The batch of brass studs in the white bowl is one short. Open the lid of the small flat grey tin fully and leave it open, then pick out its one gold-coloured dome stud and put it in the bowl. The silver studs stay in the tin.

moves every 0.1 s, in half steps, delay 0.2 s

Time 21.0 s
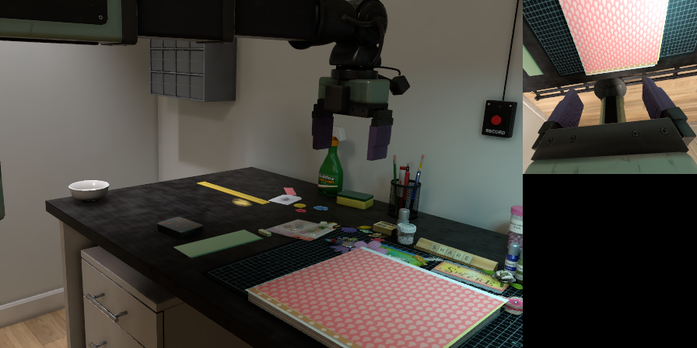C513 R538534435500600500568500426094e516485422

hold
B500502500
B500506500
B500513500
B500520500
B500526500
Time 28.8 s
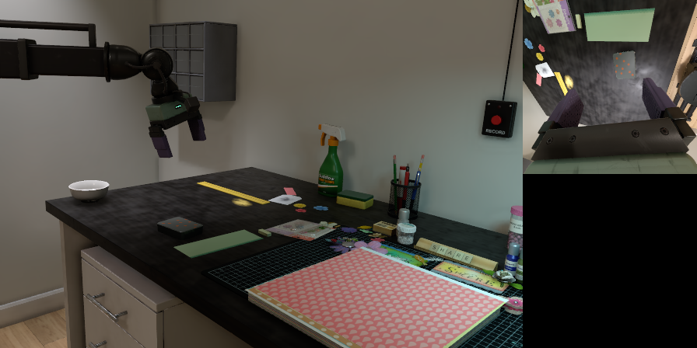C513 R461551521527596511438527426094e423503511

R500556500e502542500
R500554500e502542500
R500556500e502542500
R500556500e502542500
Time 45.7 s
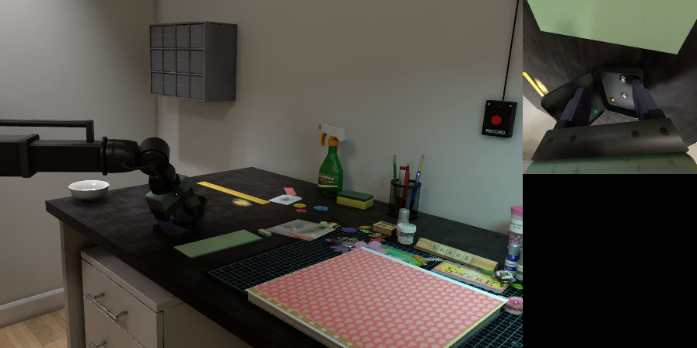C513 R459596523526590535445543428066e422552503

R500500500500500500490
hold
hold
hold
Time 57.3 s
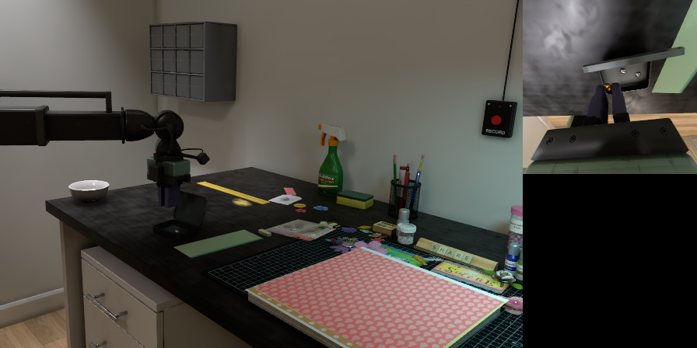C513 R447587534507600501579495439011e416538527

R423490571514504476500
R423490571516504482500
R421492571514504488500
R419496570510504498500
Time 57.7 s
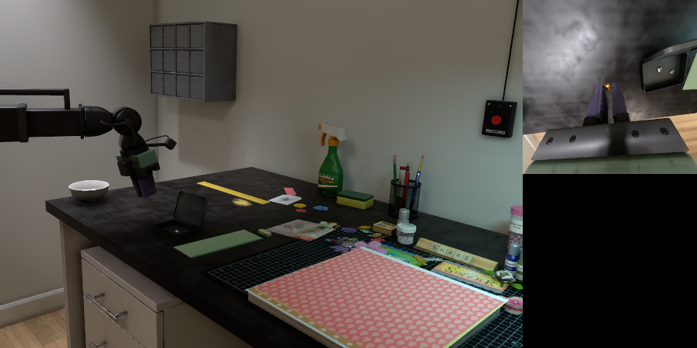C513 R430585549527596509575485435011e391538535

R418502568506502509500
R418508568502502516500
R416512567494502524500
R417512562487504530500
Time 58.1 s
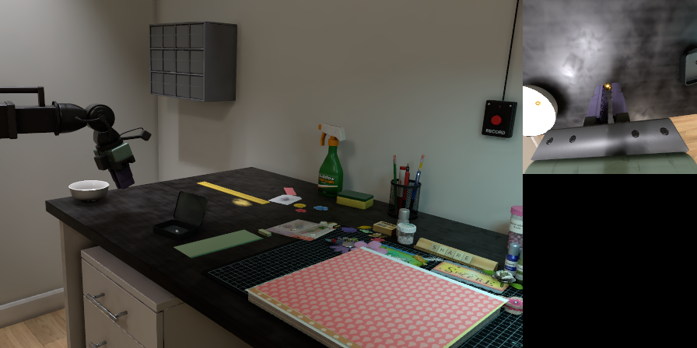C513 R414584563528595514573488433011e380538543

R425508556483504531500
R432504550481502532500
R438502547479502532500
R444498539478502528500
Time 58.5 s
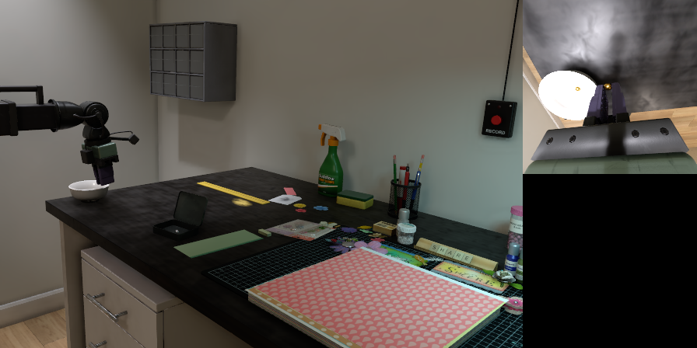C513 R395587578507600503572497431011e373538562

R467496523484502517500
hold
hold
R498500500500500502500
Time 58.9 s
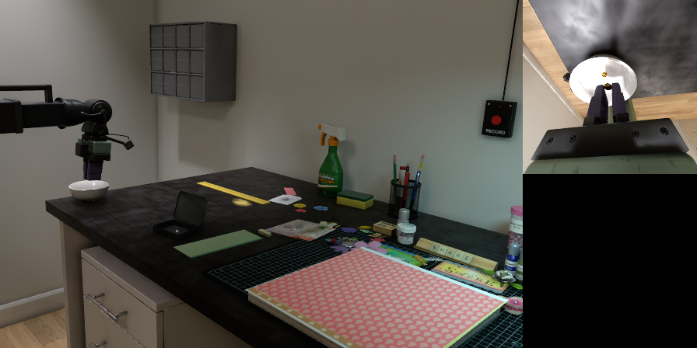C513 R386586584491599490571499430011e372538572

hold
R493500504
R489500505
R490500502
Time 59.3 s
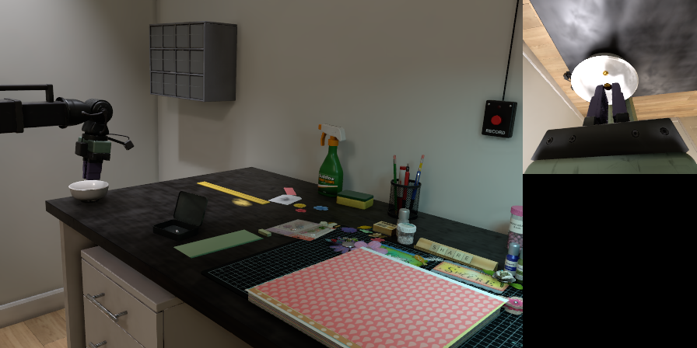C513 R385586585490599490571500430011e373538572

hold
hold
hold
R500506500
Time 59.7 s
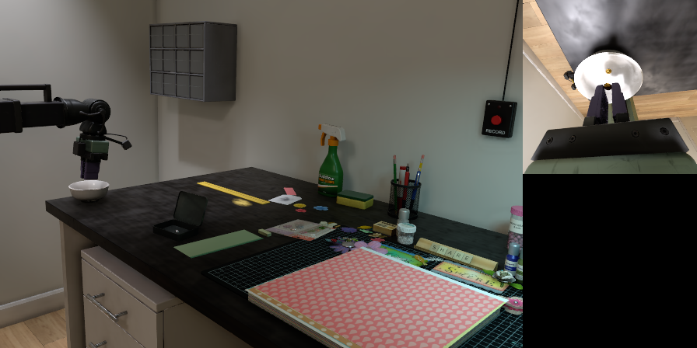C513 R384586585490599490571500430011e371538572

R500518500e500518500
R500534500e500532500
R500546500e500542500
R500550500e500544498
R500544500e500542500
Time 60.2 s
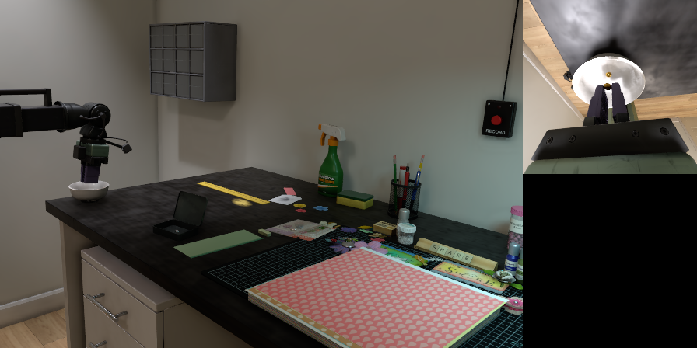C513 R384591585490599490571500430011e371544572

R500530500e502530500
R500512500
hold
hold
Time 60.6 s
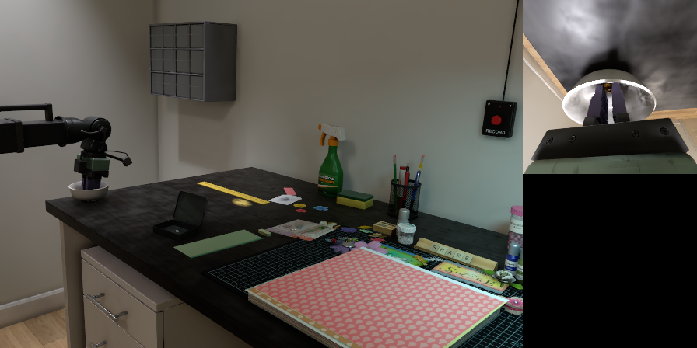C513 R384599585490599490571500430011e371551572

R500500500500500500504
hold
hold
hold
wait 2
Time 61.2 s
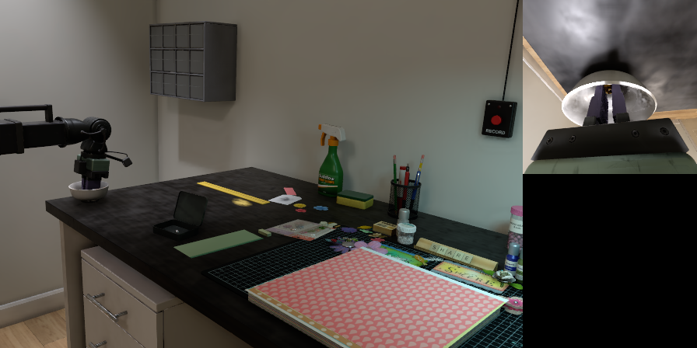C513 R384599585490599490571500430013e371551572

hold
hold
R500498500
R500488500e500488500
R500474500e500474500
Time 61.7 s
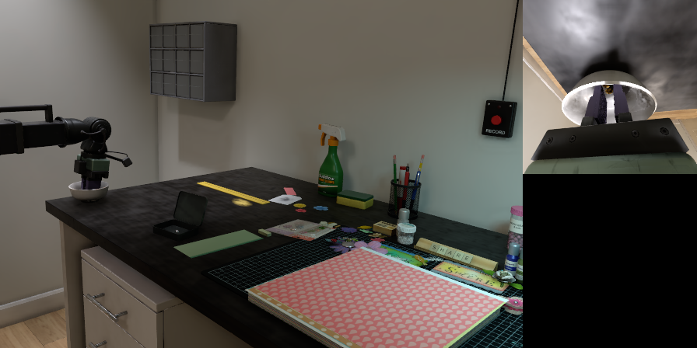C513 R384599585490599490571500430015e371551572

R500460500e502464500
R500450500e502458501
R500444500e502456501
R500446500e502458501
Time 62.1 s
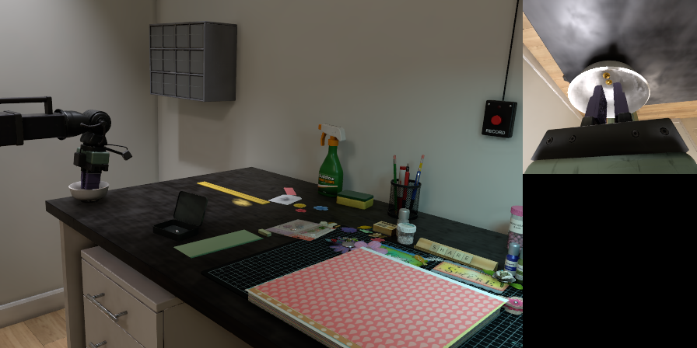C513 R384593585490599490571500430015e371546572

R500444500e502458500
R500446500e500458500
R500444500e500458500
R500450500e500458500
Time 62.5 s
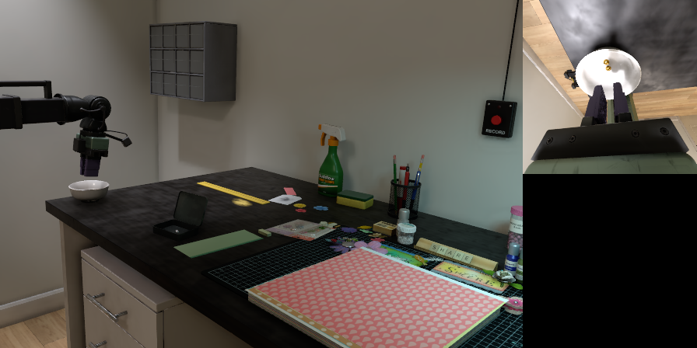C513 R384581585490599489571500430015e371533572

R500464500e500462498
R500482500e500482498
hold
hold
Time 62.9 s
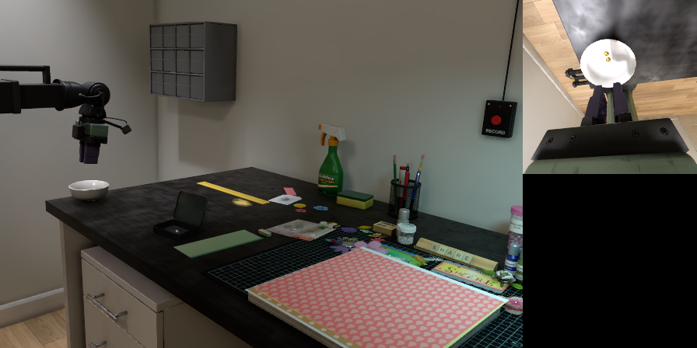C513 R384574585490599490571500430015e371526572

hold
hold
R495502495510500491514
R491504490518500483528
R488500486522500480500
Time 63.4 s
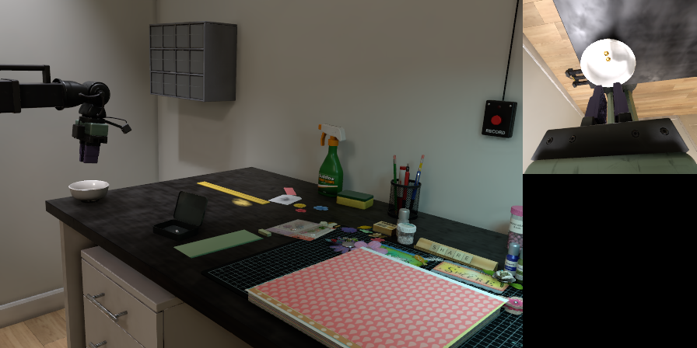C513 R384574585490599490571500430015e371526572

R489500488522500480540
R489496488521500478540
R489494488521500478540
R486490487522500480530
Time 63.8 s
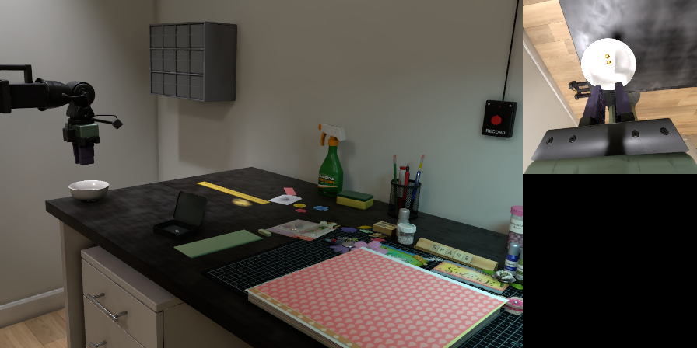C513 R381574582506600507571501430033e359526560

R489488488520500481500
R494492493512500489500
hold
R500500500
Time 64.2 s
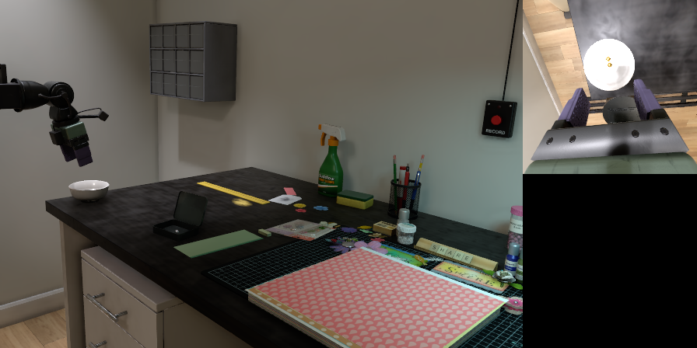C513 R379572580521595522572500430070e351526551

hold
hold
hold
hold
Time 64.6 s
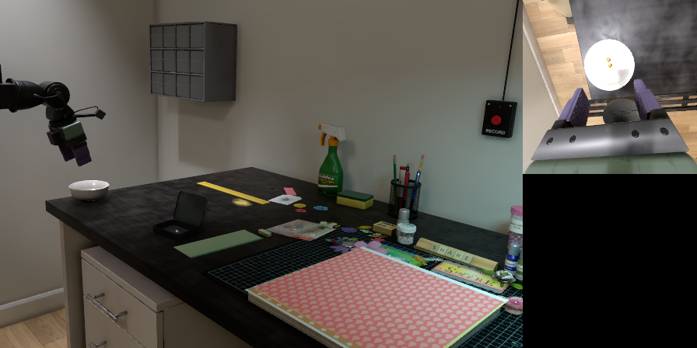C513 R379572580521595522572501430070e351526551

hold
hold
hold
hold
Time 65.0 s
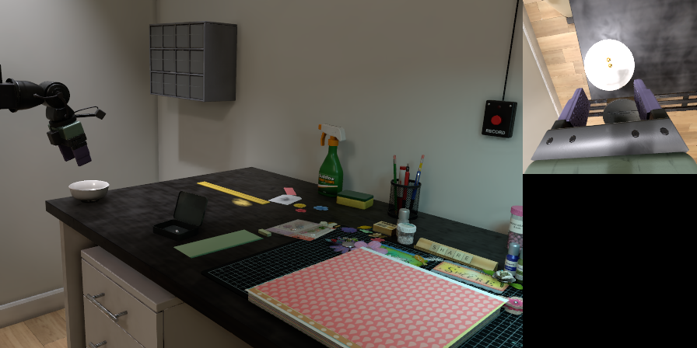C513 R379572580521595522572501430070e351526551

done
